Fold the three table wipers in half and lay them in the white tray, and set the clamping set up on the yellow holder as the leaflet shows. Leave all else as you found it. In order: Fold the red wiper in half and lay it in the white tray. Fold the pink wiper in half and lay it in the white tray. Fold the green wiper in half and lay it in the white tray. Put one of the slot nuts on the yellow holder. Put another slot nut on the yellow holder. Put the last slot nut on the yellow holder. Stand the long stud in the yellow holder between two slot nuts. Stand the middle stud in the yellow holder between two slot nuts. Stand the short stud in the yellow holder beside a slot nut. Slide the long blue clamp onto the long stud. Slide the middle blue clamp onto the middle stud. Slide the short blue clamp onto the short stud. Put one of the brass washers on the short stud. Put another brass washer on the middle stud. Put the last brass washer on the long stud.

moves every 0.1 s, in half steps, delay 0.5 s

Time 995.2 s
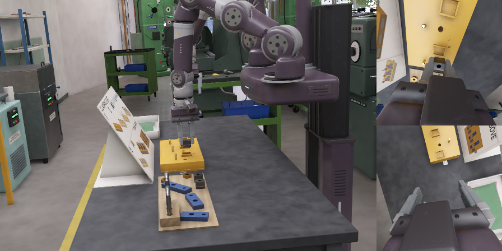C514 R490575707493588452400493501094e529472704 L488603616500600499600500507028e504477608

L502506499
hold
hold
hold
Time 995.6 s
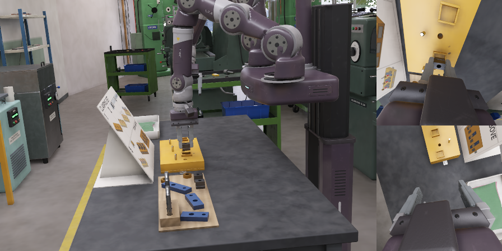C514 R490575707493588452400493501094e529472704 L487607619500600500600500507028e503481611

hold
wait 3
L503498500
L503502500
L502504499
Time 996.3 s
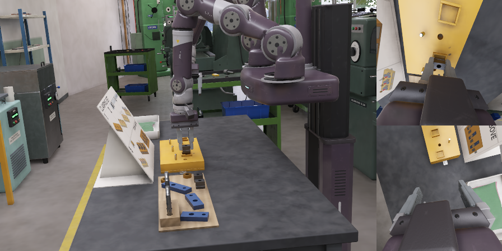C514 R490575707493588452400493501094e529472704 L487608619500600500600500507028e502483611

L502506499
L502506499
L502506499
L503506497
L503506497
L502504499
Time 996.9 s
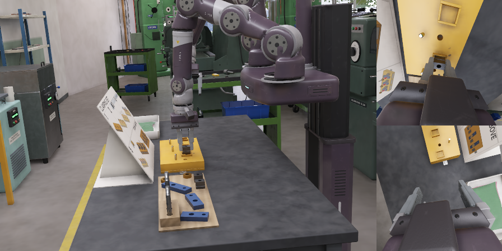C514 R490575707493588452400493501094e529472704 L487609619500600500600500507028e502484611

L502502499
hold
hold
hold
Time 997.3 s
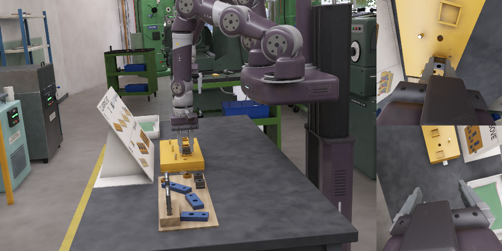C514 R490575707493588452400493501094e529472704 L487611619500600500600500507028e501485612

hold
hold
L500500497
L500502497
L502498499
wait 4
